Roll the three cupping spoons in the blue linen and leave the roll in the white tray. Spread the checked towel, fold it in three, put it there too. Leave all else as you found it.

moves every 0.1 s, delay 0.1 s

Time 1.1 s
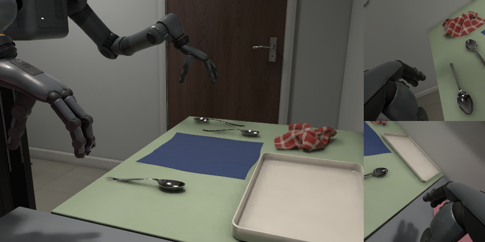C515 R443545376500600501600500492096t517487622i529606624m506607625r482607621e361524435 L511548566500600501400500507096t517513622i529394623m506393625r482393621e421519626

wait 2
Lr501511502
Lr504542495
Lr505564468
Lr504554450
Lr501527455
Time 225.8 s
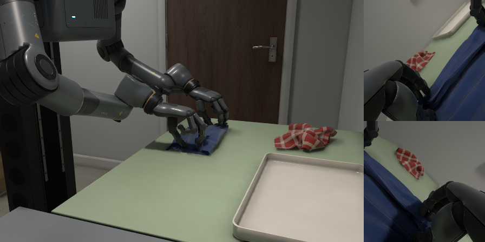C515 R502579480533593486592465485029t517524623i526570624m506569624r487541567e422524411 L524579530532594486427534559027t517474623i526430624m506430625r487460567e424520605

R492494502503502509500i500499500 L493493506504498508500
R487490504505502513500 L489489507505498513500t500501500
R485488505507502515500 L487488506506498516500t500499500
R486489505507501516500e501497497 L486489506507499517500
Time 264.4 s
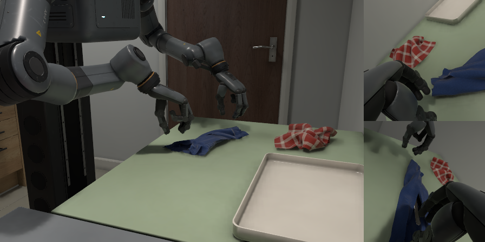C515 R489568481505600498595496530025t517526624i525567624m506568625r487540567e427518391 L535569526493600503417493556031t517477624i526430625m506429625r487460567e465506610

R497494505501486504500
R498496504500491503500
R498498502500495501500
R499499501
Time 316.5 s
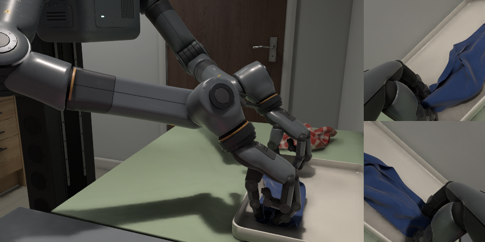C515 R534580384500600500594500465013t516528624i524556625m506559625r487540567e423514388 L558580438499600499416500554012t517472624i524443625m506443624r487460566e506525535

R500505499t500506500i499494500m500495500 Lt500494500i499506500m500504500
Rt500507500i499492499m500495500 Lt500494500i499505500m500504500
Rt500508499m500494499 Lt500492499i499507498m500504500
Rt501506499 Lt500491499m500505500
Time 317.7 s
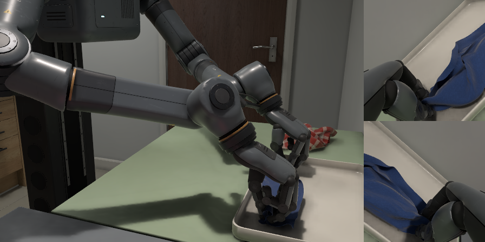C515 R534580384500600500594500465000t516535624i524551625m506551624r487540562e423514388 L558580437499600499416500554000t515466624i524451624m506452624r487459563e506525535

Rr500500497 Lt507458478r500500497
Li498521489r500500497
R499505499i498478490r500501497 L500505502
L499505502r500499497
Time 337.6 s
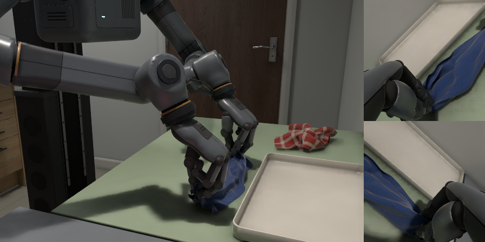C515 R504573396483598506592518465000t515536624i524550625m506550625r486543556e404502382 L528574451487599505421486559000t515459623i524452624m506453624r487458557e509523553

R504489498502500505500 L503485499503500507500
R502493499501500503500 L503490499502500505500
hold
R500499500
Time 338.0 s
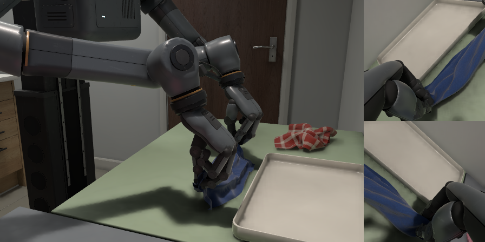C515 R506569396477597509591524465000t515536624i524550625m506550625r486543556e406501381 L529569450478597509423477559000t515459623i524452624m506453624r486457556e511522551

hold
hold
hold
hold
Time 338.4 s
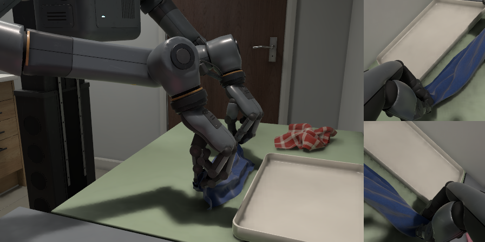C515 R506569396477597509591524465000t515536624i524550625m506550625r486543556e407501381 L529568450478597509423477559000t515459623i524452624m506453624r486457556e511522551

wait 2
R501499500502500504500 L501499500501500503500
R502499499503500508500 L503498499503501507500
R505498498504500511500 L505498498505501512500
R506497497506500514500 L506497497506501515500
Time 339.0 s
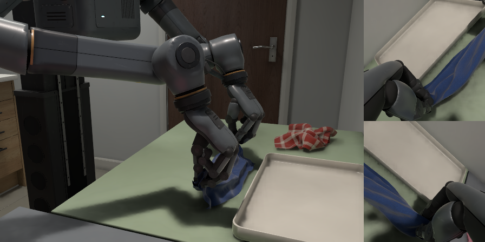C515 R506568396470595512588532466000t515536624i524550625m506550625r486543556e412501380 L529568450471595513425469559000t515459623i524452624m506453624r486457556e512521548

R506496497507500516500 L506497497506501516500e511490483
R505496498507500517500 L506497498506501517500t507464480
R506497499506500517500 L506496498506501517500
R506497498506500515500 L505496498505501515500
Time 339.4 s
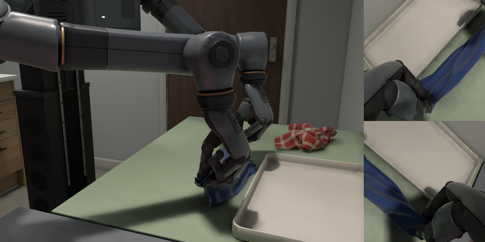C515 R508567395448583521577556471000t515536624i524550625m506550624r486543556e426502380 L531566449448583522436446555000t515458623i524452624m506453625r486457556e516516539

R504497498505500512500 L504497499504501512500
R502498499503500508500 L502499499503501508500
R501499500501500504500 L501499500502500504500
L500499500500500501500t502503501i500497500m500495500r500501502
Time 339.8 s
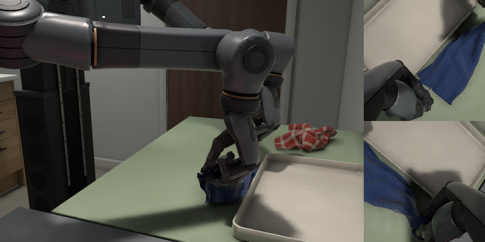C515 R509566394436572526567569475000t515536624i524550625m506550625r486543556e434502381 L532565449436572527447433552000t515456622i524451624m506453624r486457556e518514534

Lr500502505
Lt502495498i500502498m500500498r500502507
Lt505469484i499517492m500514491r500501503
Lm500515491r500500498
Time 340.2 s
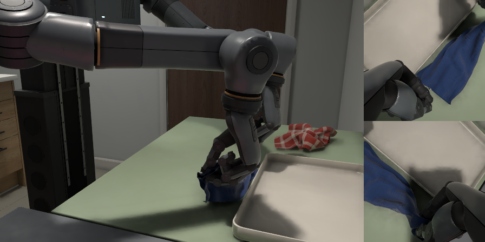C515 R509565394436572526567570475000t515536624i524550625m506550625r486543556e434502381 L532565449436572527447433552000t516457623i524448624m506450624r487459562e518514534

R498501499499500497500 L499499502498502497500t503484492i500506497m500503496r500500499
R496503498498500494500 L498498505496503494500t501513500i501485501m500482502r500501503
R494506497496500490500 L497496507494505492500t500529502i503472501m500470502r500501506
R493507496495500487500 L497496509492507489500t500532502r500501506
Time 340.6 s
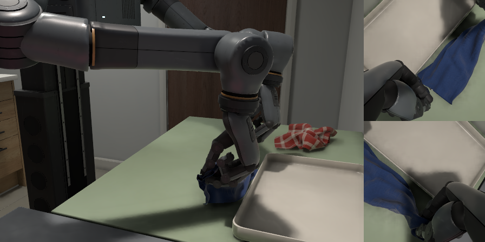C515 R508566394439575525570566474000t515536624i524550625m506550625r486543556e431502380 L532565450440575526446437556000t516455621i524446625m506447623r487459561e517515537

R493508496494500486500e470495496 L497495510491508488500t500525501i502482500m500482500
R492510496494500485500e470494497 L497495511491507488500
R492511496494500485500 L497496511491507488500
R493511497495500486500 L497497511490508488500t500501500
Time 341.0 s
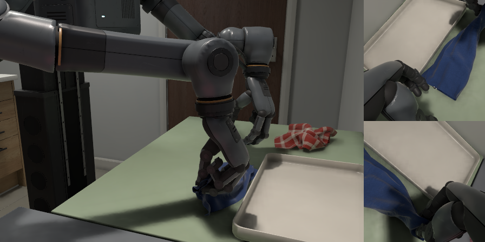C515 R506570392456588518582547469000t515536624i524550625m506550625r486543556e418501379 L531563454457588521443455569050t516486623i527420625m506420625r487460567e516517548

R494511497495500487500 L497497510490508488500m500501500
R494511497495500488500 L497498510490508489500i500501500
R494512497495500488500 L496500510489509490500
R494512497495500488500 L495503510489509492500
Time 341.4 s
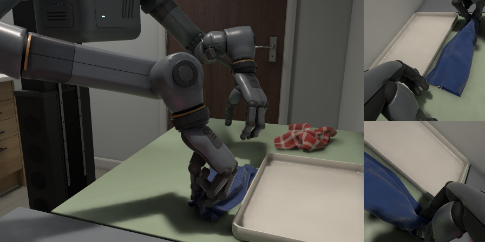C515 R504576390476597509590525465000t515536624i524550625m506550625r486543556e404501381 L531562458478597509447480583051t516487623i527419625m506420625r487460567e511519564

R495509498496500490500 L495505509488510494500i500501499
R496506498498500493500 L494507509487511495500
R498504499499500496500 L495509508487511497500
L495510507487511498500
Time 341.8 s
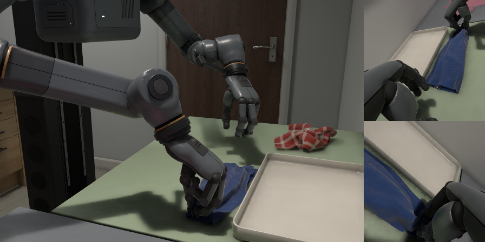C515 R502580389489599504593511465000t515536624i524550625m506550625r486543556e398503384 L528565462487599493460501592050t516487623i527421625m506420625r487460567e505518576

L495511507487511498500
L494511507487512498500
L494510507487511498500
L494510507488510498500
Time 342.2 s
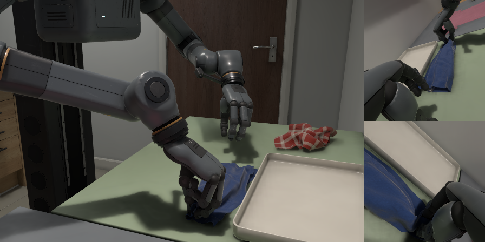C515 R502580389490599504593511465000t515536624i524550625m506550625r486543556e398503384 L526569464487596476478520595050t516487623i527420624m506420625r487460567e503514584

L496508505491508499500
L498505504494506499500
L499502502497503500500
hold
